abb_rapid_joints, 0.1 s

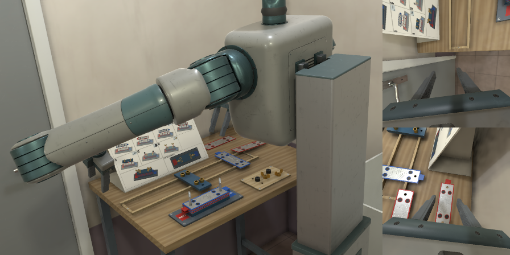R joints 63 48 -85 48 -64 64 -92, 682 -451 60, 8 45 -89, 98 -19 -1, 68. L joints 64 59 -87 118 -132 59 -26, 600 270 160, 44 -17 -88, -89 4 -45, 68. Torso joints 896. Base. Camera -593 990 864, 66 -66 -37, -73 -68 -9
T_ROB_R: MoveAbsJ [62.7,47.8,-85.1,48.2,-63.7,64.2,-91.5], vmax, fine, tool0;
T_ROB_R: g_MoveTo 67.9;
T_ROB_L: MoveAbsJ [64.1,58.6,-87.1,118.1,-131.7,58.8,-26.0], vmax, fine, tool0;
T_ROB_L: g_MoveTo 67.9;
Set_torso [895.7];
Set_base [0.0,0.0,0.0];

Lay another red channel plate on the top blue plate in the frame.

T_ROB_R: MoveAbsJ [62.3,47.4,-85.0,47.6,-63.8,63.7,-92.0], vmax, fine, tool0;
Set_base [0.0,0.1,0.0];
